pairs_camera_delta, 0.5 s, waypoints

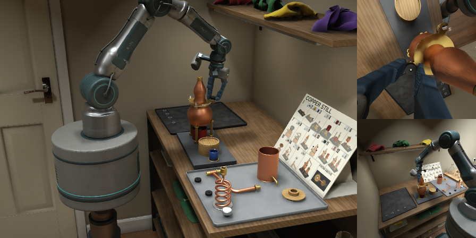R 150 -106 1935, -15 90 42, -90 -30 32, 26. Base. Camera 825, -2 -93 -36

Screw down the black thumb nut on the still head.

position x=+6 y=-4 z=+5 rotation rx=+1.5 ry=+39.9 rz=+15.5 grip=+15 | base forward=+0 left=-1 turn_left=+0.0
